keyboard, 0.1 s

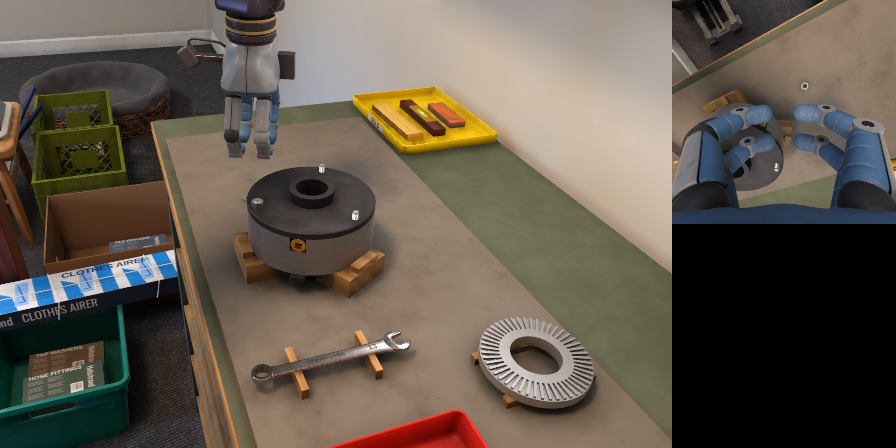R -94 363 707, -1 100 0, 4 0 100, 20, tips 18 -18 131, 18 18 130, -18 18 131, -18 -18 131. Base. Camera 483, 2 56 83, 100 -4 0

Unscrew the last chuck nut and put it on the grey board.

> r1 s21 e8 x1
